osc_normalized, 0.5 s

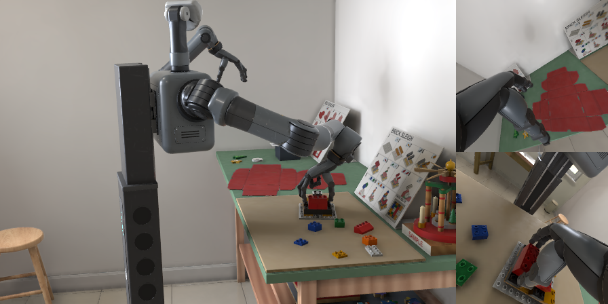R 485 -117 79, 0 0 -100, -92 40 0, 73, tips 17 2 123, 28 90 125, 6 91 124, -13 42 58. L 363 486 448, 0 0 -100, -100 0 0, 96, tips 17 13 122, 29 -106 123, 6 -107 125, -18 -107 121. Base. Camera -285 -1768 629, 26 94 -21, 96 -27 -3

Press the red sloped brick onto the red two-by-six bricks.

[0.006, -0.007, 0.058, 0.000, 0.001, -0.028, -0.59, -0.001, 0.017, 0.000, 0.000, 0.000, 0.000, 0.000, -0.011, -0.001, 0.003, -0.001, 0.036, 0.003, 0.000, 0.001, 0.000, 0.000, 0.000, -1.00, 0.000, 0.000, 0.000, 0.000, 0.000, 0.000, 0.000, 0.000, 0.000, 0.000, 0.000, 0.000, 0.000, 0.000, 0.000]
